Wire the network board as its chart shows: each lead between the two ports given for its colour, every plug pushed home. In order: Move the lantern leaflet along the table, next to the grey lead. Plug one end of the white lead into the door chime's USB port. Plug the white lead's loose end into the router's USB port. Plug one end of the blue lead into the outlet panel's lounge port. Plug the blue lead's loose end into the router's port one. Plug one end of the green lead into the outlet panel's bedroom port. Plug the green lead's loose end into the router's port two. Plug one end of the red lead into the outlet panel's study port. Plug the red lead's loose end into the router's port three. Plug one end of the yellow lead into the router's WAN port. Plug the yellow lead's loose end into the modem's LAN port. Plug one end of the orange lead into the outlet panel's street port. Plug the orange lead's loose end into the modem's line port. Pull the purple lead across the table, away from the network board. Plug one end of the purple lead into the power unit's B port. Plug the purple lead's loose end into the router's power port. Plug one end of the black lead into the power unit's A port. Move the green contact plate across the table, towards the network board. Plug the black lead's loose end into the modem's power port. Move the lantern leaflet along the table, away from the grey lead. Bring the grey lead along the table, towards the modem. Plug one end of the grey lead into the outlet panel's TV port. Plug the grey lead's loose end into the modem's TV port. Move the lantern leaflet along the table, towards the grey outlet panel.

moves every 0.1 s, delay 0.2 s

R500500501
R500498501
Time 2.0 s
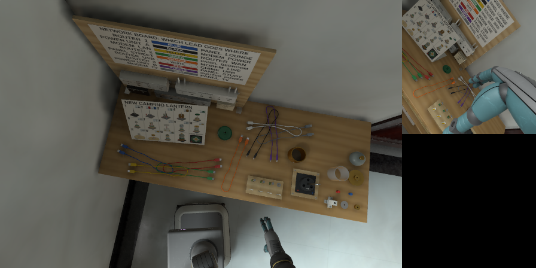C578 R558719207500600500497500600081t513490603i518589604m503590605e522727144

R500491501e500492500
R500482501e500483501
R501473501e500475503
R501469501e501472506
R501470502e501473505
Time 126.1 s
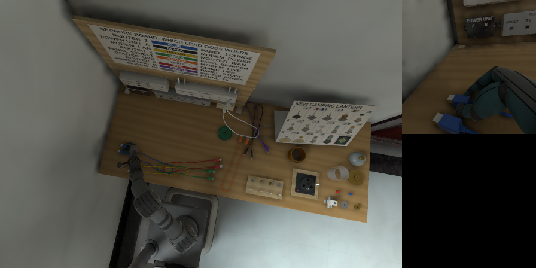C578 R398837302430564532541500591005t513526604i513551605m505537562e451743232

Rm500500497
hold
Rm500500497
R501492500
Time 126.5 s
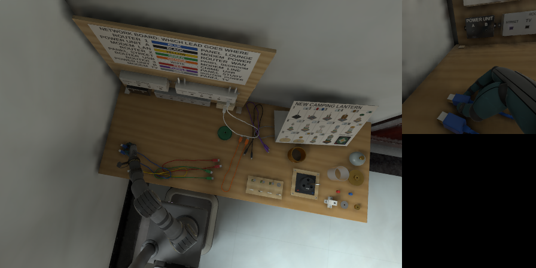C578 R398837302430564532541500591004t513528603i513550604m506537558e451743232

R501480500
R509468504500503500500m500500498
R523463509500509500500
R539468515500516500500
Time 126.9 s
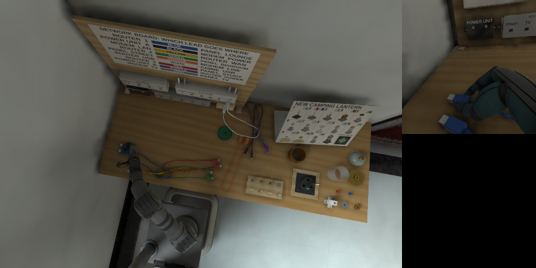C578 R398834302430564532541500591004t513528603i513550604m506537555e452742232

R550479519500521500500m500501498
R555489522500523500500
R557495523500524500500
R557497523500525500500
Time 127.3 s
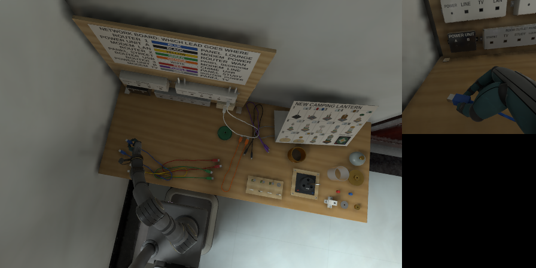C578 R410824307436564543556500583004t513528603i513550604m506538553e456735226

R557497523500525500500
R556497523500525500500
R557497523500524500500e500504505
R557497523500524499500
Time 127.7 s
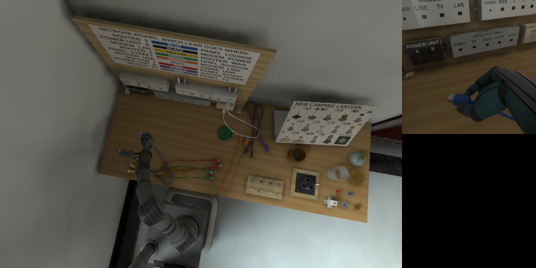C578 R429823315451564559577500564004t513528603i513550604m506538552e457734226

R556497523500524499500
R556497523500525499500
R556497523500525500500
R556498523500525500500
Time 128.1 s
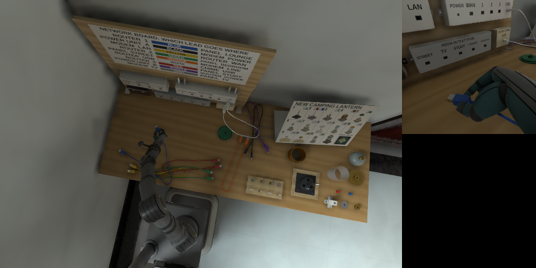C578 R448822323469564570592500540004t513528603i513550604m506538552e458735229

R556497523500524500500
R556497524500524500500
R557497525500524500500
R555497529500523500500
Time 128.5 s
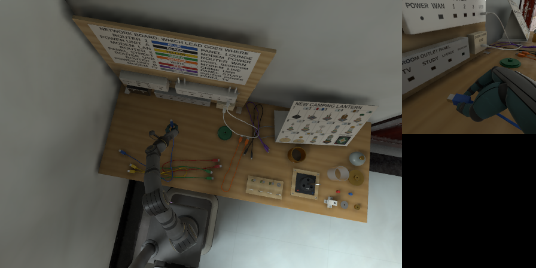C578 R467821331490564576599500513004t513528603i513550604m506538552e460739234

R552497537500521500500
R542498542500516500500
R529499543500510500500
R517499534
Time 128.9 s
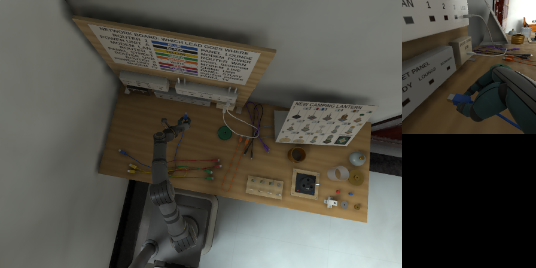C578 R486820341510564576599500487004t513528603i513550604m506538552e464746242

R507499521
hold
hold
hold
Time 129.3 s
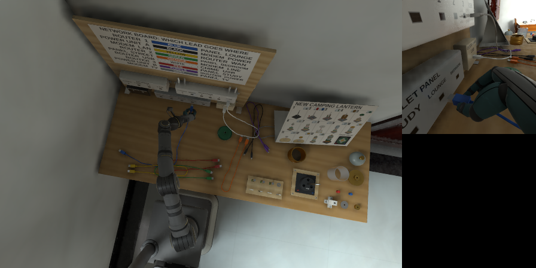C578 R492820352515565575598500481004t513528603i513550604m506538552e469758250

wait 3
R500499500
R499499500
hold
hold
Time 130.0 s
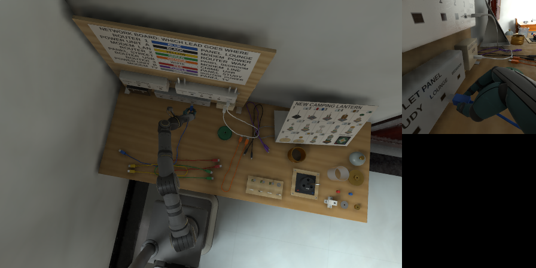C578 R492820352515564575598500481004t513528603i513550604m506538552e469758250

hold
hold
R502500503
R503500506
R503500507
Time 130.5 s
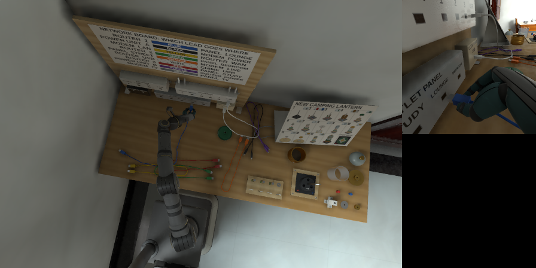C578 R491820352515564575598500481004t513528603i513550604m506538552e469758250

R502500505
R501500504
R501500503
R501499503
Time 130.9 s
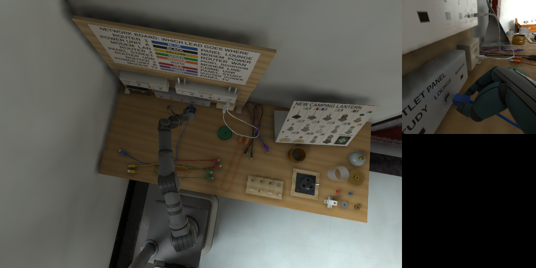C578 R492820354515564575598500481004t513528603i513550604m506538552e469760251

R501499503
R501499504
hold
R501500503
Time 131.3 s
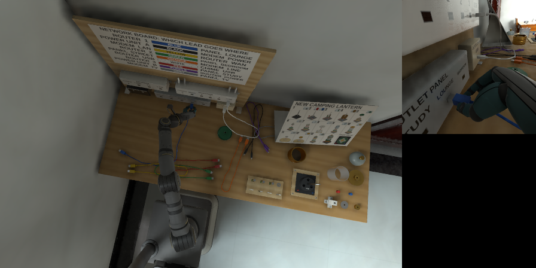C578 R492820355515564575598500481004t513528603i513550604m506538552e470761252

hold
hold
hold
R501500503t503519493i504481492
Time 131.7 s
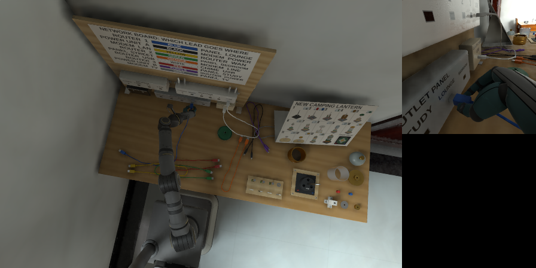C578 R492820356515564575598500481004t512528603i513551604m506538552e470763252

R501500505t503520492i504480491
R501501506
R500501507
R500501505
hold
